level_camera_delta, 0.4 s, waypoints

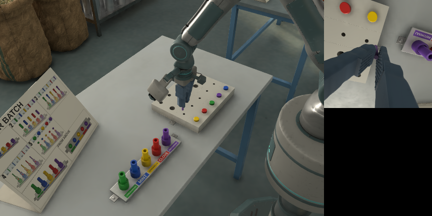R 50 807 883, -1 100 -1, -61 -2 -79, 6. Base. Camera 929, -2 68 73, 100 4 0

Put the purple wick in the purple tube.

R452485424498500501498 B500500500
